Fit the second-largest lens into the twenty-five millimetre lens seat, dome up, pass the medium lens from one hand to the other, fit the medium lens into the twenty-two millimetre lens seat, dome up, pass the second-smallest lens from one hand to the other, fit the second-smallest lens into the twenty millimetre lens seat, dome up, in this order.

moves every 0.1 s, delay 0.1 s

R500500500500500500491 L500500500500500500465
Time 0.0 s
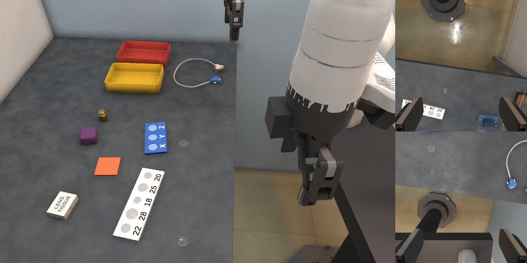C546 R518601442500600500493500600085e582522487 L533594326500600500507500400085e601515288

R498502499500501500500 L499501501501499499500
R496504498500503500500 L498502503502498498500
R492509495499507499500 L495504506503497496500
R488513492499510499500 L493506511505495493500
R483518490499513499500 L490509514507493491500
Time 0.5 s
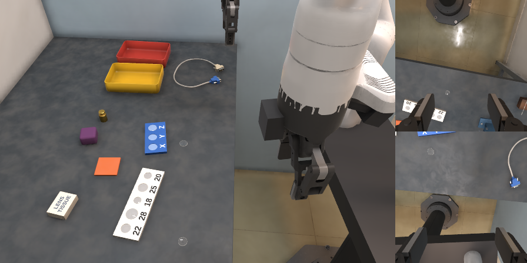C546 R515604440501600499501501600076e580523486 L531595328504600504511504401056e598516287

R480521487499516499500 L488511516509492489500
R478523487498517498500 L487511518510491489500
R478523486498517499500 L487512518510490488500
R478523487499518499500 L487511519510491488500
R478523485498518499500 L487512518510491488500
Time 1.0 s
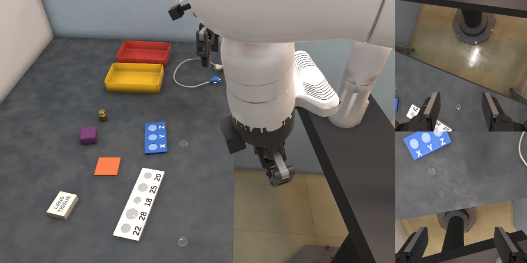C546 R504616433504600496532502595076e565528483 L524601338522595524530517406050e580523285

R478524487498518499500 L487511518510490488500
R478524486499517499500 L487511519510490489500
R478524486499517499500 L486512518510491489500
R479523487498518499500 L487511519511491488500
R478523487498518499500 L486510518511490488500
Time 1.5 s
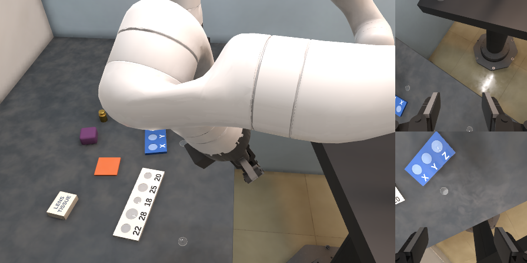C546 R492630425505600492562503578076e551536477 L517607348536582545550524417050e562535282

R479524486498517499500 L486510518510490489500
R479525487498517499500 L487510518510491489500
R479524487498518499500 L487511519510491488500
R479525487499518499500 L485511518510490488500
R479525487499517499500 L486510518510490488500
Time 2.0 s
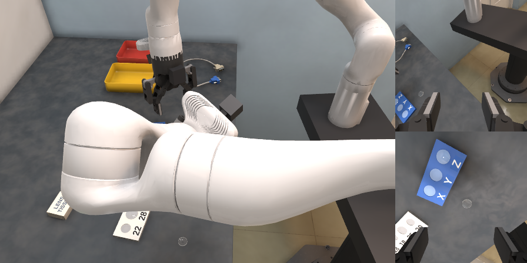C546 R480643417505599487585502552076e540545471 L509613358542562566570525433050e549548278

R480525488498517499500 L487510518510490489500
R480525488498518499500 L487511518510490489500
R483524489499516500500 L486510518510490489500
R486522491499513500500 L485510518511490489500
R490517494499510500500 L486510518511490488500
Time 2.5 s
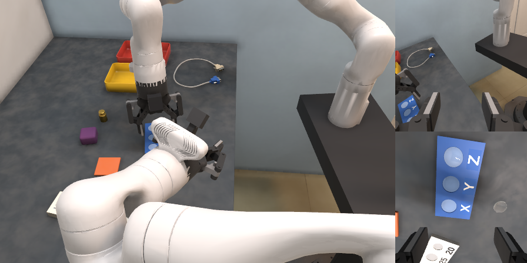C546 R470657410503599484597500522076e531555464 L501619368539539584585519451050e540562273

R493511497499507500500 L486510518510490488500
R497506498499504500500 L487510518510490489500
R499502500 L487510518510490489500
L487510516509491489500
L488508514508492491500
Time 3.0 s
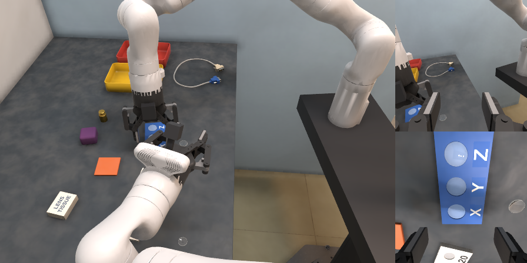C546 R468662409503598483599500513076e529558463 L493624378528514595595507471050e533577269

L492505510506494493500
L495504507504496496500
L497502503502498498500
L499500501501499499500
hold
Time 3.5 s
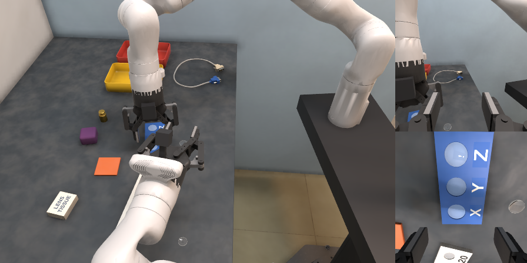C546 R468662409502598483599500513076e529558463 L489627382521503598598500479050e530585268

hold
hold
R500502500
R500505500
R501509500
R501511501500501500500
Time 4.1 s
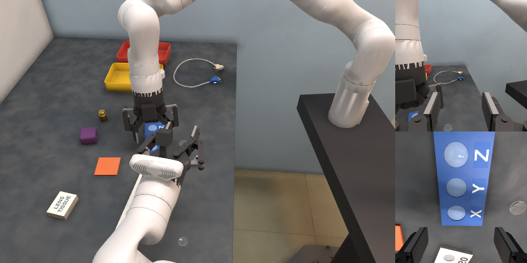C546 R468663409502598483599500513076e528558463 L489627382521503598598500479050e530585268

R501513501
R500513501
R501511500
R500507500
R500504500500501500500
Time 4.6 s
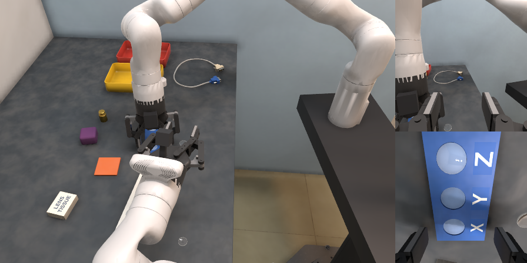C546 R468669409502598483599500512076e527561463 L489627382521503598598500479050e530585268

R500503500
hold
hold
R500500500500500500474
hold
hold
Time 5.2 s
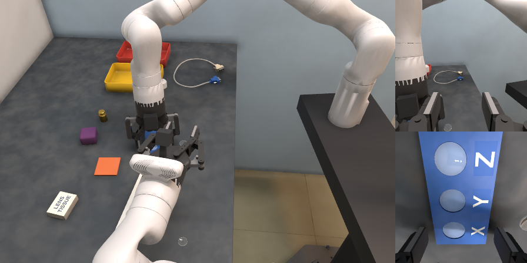C546 R468670409502598483599500511076e527561463 L489627382521503598598500479050e530585268

hold
hold
hold
hold
hold
R502496500500499500500
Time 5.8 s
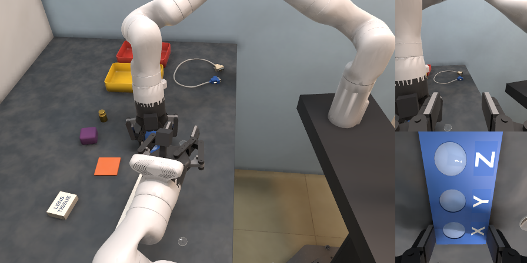C546 R468670409502598483599500511059e527561463 L489627382521503598598500479050e530585268

R505491501500497500500
R509486501500494501500
R514483501500490500500
R518483501500486500500e508490509
R521483503501484500500e509490510
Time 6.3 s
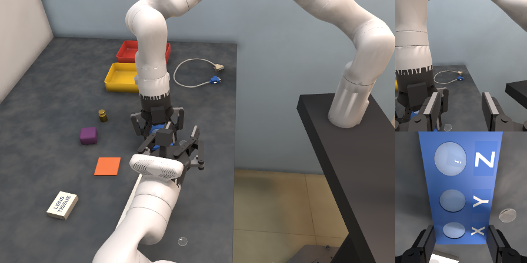C546 R473664409504598483597500524059e529557465 L489627382521503598598500479050e530585268

R523485503501483499500e509490509
R524486501500482499500e509490507
R525488502500481499500
R525489502500481500500
R524489502500482500500
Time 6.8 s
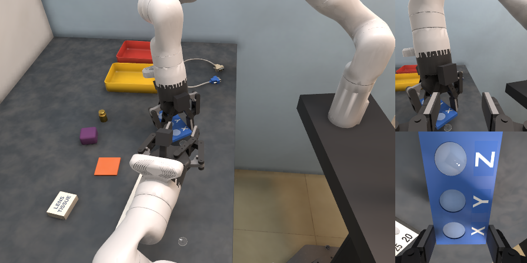C546 R486657411509598485583500556059e535551470 L489627382521503598598500479050e530585268

R525489503500482499500
R525490502500482499500
R525490502500482500500 L501501501500500500478
R525491503501482500500 L502502506
R526490503501482499500 L503504513
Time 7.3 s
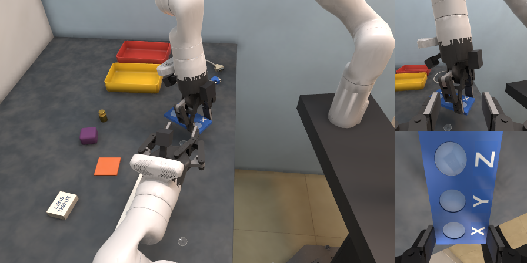C546 R500651413513599489559501581059e540546474 L489627382521503598598500479050e530585268

R526491502500482499500 L506508523
R525492502500482500500 L508512532e495505520
R522493502500484500500 L511515541
R518494502500487499500 L511517545
R513495501500491499500 L510518541
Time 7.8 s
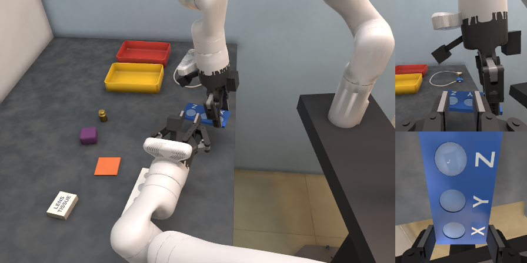C546 R513646414516599495529501596059e546541477 L493633399522503598598500478028e527588277

R509497501501494500500 L508515535
L504512523
R501500500 L503508514
L501504506
hold
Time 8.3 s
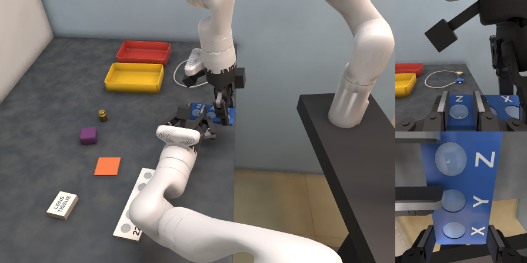C546 R517645415517599496522500598059e547540477 L496640413522503598598500478028e525595287

hold
hold
hold
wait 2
L499501501
L499503501
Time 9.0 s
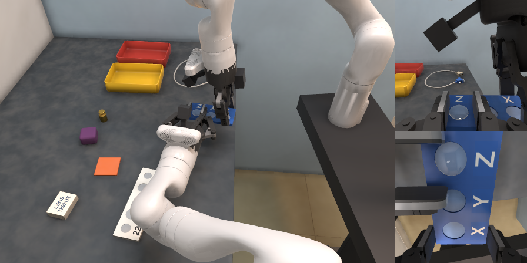C546 R517645415517599496522500598059e547540477 L496640413521503598598500479028e525595287

L500505502
L500506502
L499505502500500501500
L499505501
L500504501
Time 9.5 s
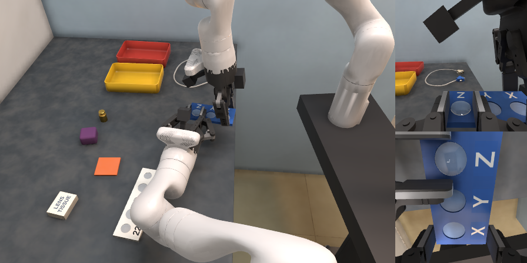C546 R517645415517599496522500598059e547540477 L496642414521503598598501479028e524597288

L501503500
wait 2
R500499500
hold
L500501500499500500495
hold
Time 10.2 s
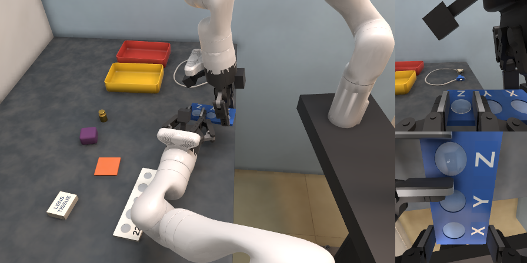C546 R517646415517598496522500598059e547540477 L496643414521503598598500479028e524598288

L500501500500500500500
hold
hold
hold
L500500500
L500498500
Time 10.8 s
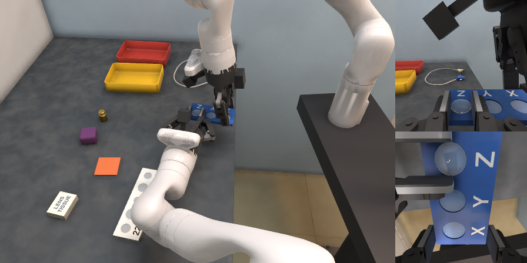C546 R517646415517598496522500598059e547540477 L496643414521504598598500479024e524598288

L500496500
L500494500
L500493500
L500493500
hold
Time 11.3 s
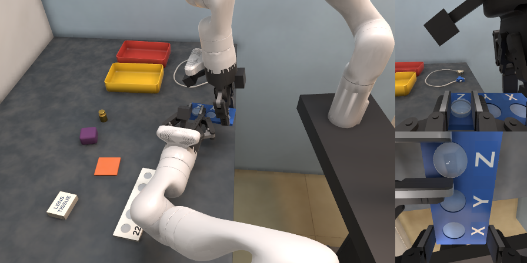C546 R517645415517599496522500598059e547539477 L496641414521504598598500479024e524596288

hold
hold
R496501500500501500500 L497501495499499500500
R492503499500503500500 L493502489497497500500
R487505499500506500500 L486503480495493500500
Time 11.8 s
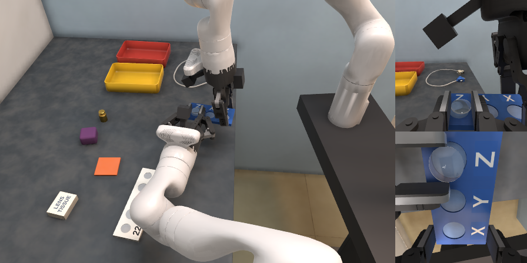C546 R515646415516599496523500597059e547540477 L495641413520505598598500480024e525595287

R482506498500510500500 L481506474493491500500
R478507498500514500500 L475509467491489500500
R477508498500516500500 L471513463490487500500
R477508498499517501500 L468515462490487500500
R476508498499518501500 L468517463489487499500e510479487
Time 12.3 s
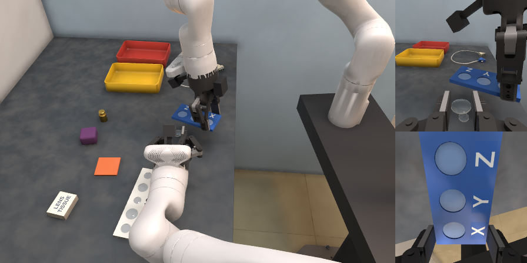C546 R505650413516598492546499589059e542544475 L483646396500520598600498500024e529585275

R476508498500518501500 L468519465489486499500e509479491
R477509498500517500500 L470521467489486500500
R477509497500517501500 L474523470490488500500
R477509497500518501500 L479519477492490500500
R477510498500518501500 L486515485494493500500
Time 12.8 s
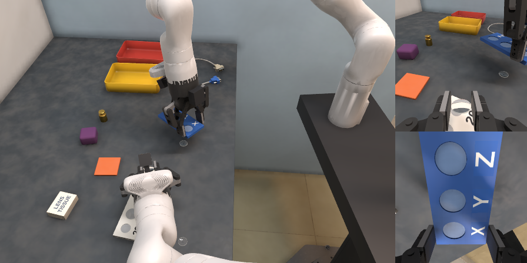C546 R492655411512598487573500568059e537548472 L467657377478538590597499525024e533576269

R477510499500518501500 L492511491496495500500
R477510498500518500500 L496506496
R478510498500517500500
R478511498500517501500
R479513498500517501500
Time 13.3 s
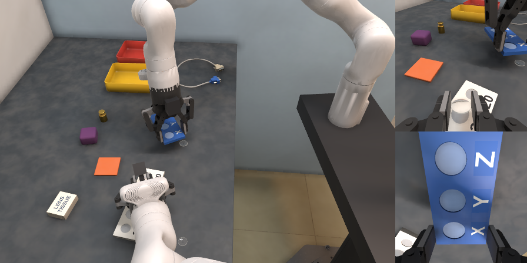C546 R479660410507598484592500539059e533553468 L464661374473542586595500530024e533576269

R480513498500516501500
R482513498500514501500
R486512499500511501500
R490511500500507500500
R493509499500504500500
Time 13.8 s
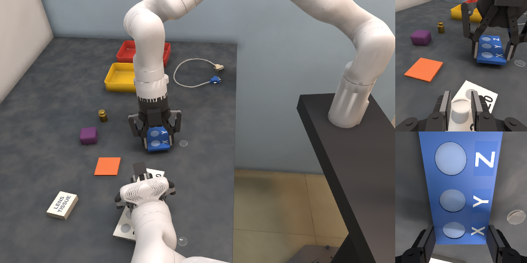C546 R470668409502598483599500514059e528558464 L464661374472542586595500530024e533576269

R496507499
R498503500
R500502501500500500513
hold
R500500500
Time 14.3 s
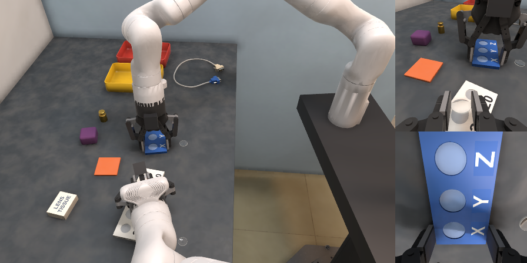C546 R468670409502598483599500512059e527561463 L464661374472542586595500530024e533576269

hold
hold
hold
hold
R501496500
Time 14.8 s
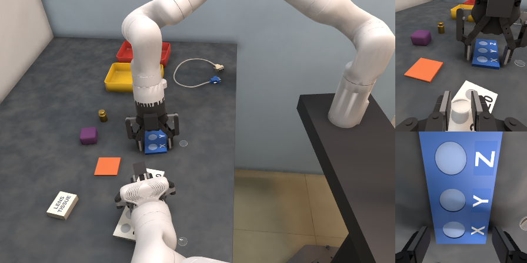C546 R468670409502598483599500512072e527561463 L464661374473542586595500530024e533576269

R502492501499501500462
R504487501496502501500
R507485502493503501500
R510482502490505501500e513489531
R512482503488506500500e515490538
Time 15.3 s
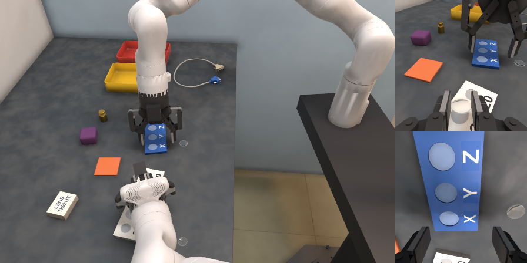C546 R471664409500597476600502508071e530557468 L464661374473542586595500530024e533576269

R515485505485506500500e518491541
R517488504484507500500e520494544
R518492505484508501500
R518495505484507501500
R518500506485507501500
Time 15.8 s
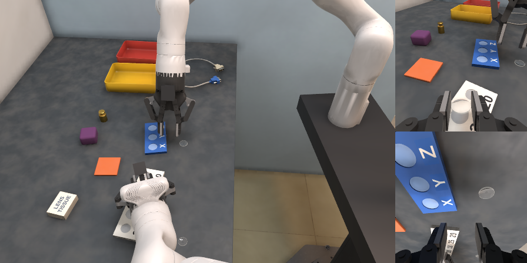C546 R480657412494585448600503492034e542553495 L464661374473542586595500530024e533576269

R516504505485507501500
R514507503486506500500
R509508503489505500500
R505507501492503500500
R502505501495502500500
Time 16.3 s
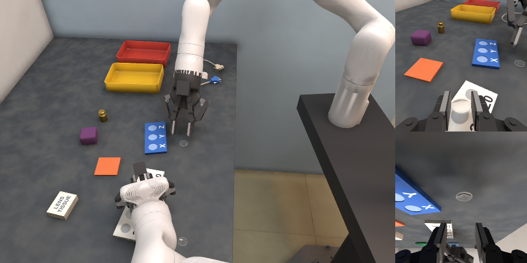C546 R487660414488573433598500482034e546560512 L464661374473542586595500530024e533576269

hold
R501500499499500500500
hold
hold
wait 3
R500503500 L500502500
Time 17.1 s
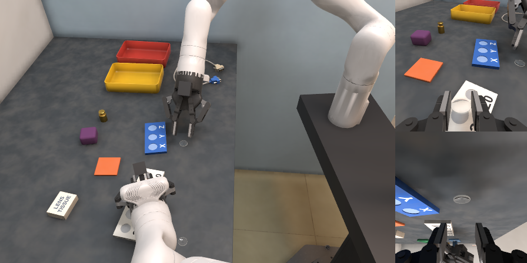C546 R487661414487571431598500481034e547564516 L464661374473542586595500530024e533576269

R500506500 L500504500
R500509500 L499507500
R500510500 L499508500500499500500
R501512500 L500508500
R501512500 L500507500
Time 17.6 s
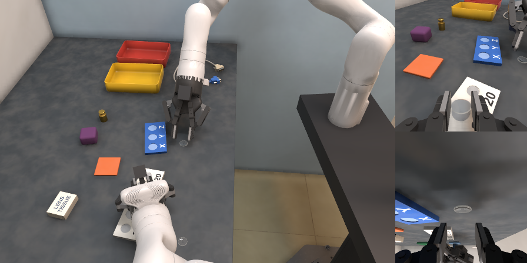C546 R487665414487571431598500481034e545566516 L464664374472542586595500531024e533578268

R500510500 L499506499
R500506501 L500505500
R501504500
L500502500
R500501500 L500502500
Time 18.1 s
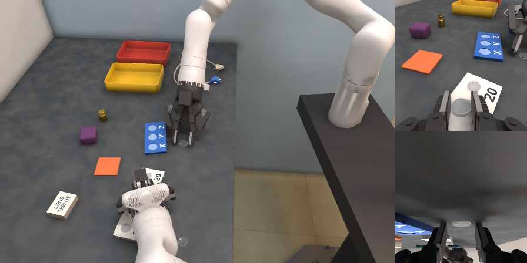C546 R487669414487571431598500481034e544570517 L463666374472542586595500531024e532580268

hold
R500501500500500500490 L500501501500500500507
R500501500500500500490
R500501500500500500490
hold
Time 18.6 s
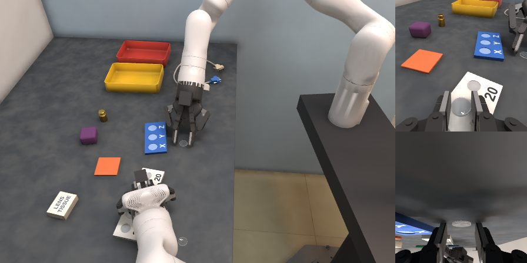C546 R487669414487571430598500481031e544570517 L463667374472542586595500531025e532581268

R500501500500500500490 L500500500
R500501500500500500494
hold
R500501500500500500492
hold
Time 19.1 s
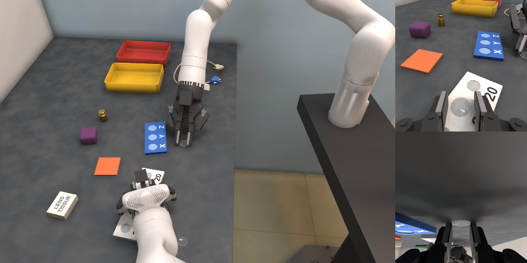C546 R487669414487570430598500481021e544570517 L464667374472542586595500531032e532581268

hold
hold
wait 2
R498498500500501499500 L499494499501500501500
R497493498499501498500 L499487497502500502503
R496487496496502497500 L497476494504500504500
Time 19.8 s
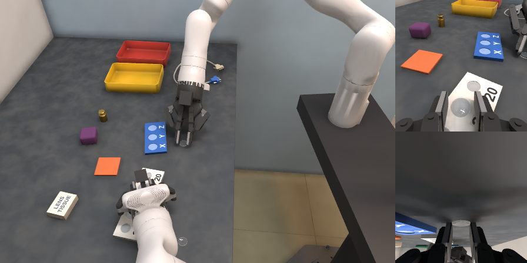C546 R487669414487570430598499481021e544570517 L463666374472541586595500531032e532581267

R494483494493503495500 L496468491506501507500
R491481492490505492500 L493459486509501510500
R490480489489505490500 L492454483511501512500
R489481488488506490500 L490453481512502513500e507507473
R488482487487506490500 L489454481512502513500
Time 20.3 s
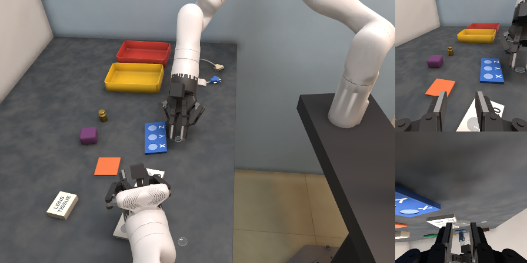C546 R483659410490562422595484475021e543573519 L461647368467525591594511531035e536580255

R487483486487506490500 L488460485511502511500
R487483486487506490500 L488468491510501509500
R487485485487506489500 L491478497507501507500
R486485486487507489500 L494487499505501505500
R486485485487507490500 L497494500
